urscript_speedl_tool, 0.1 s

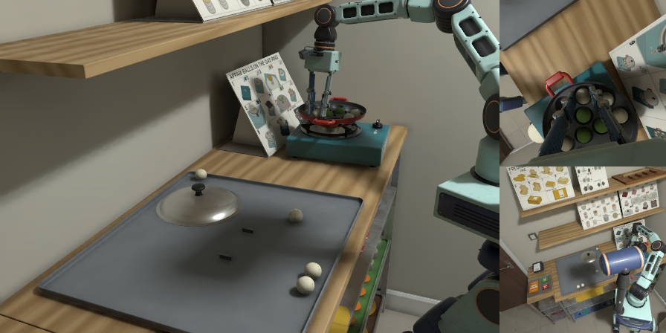R 202 435 1476, -10 98 -14, -78 1 62, 32. Base. Camera 595, -1 39 92, 100 2 0

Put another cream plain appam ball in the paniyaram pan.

speedl(in_tool([-0.003, -0.001, 0.012, 0.03, 0.02, 0.00]), a=5)
rq_move(185)
set_base([0.000, 0.000, 0.00])
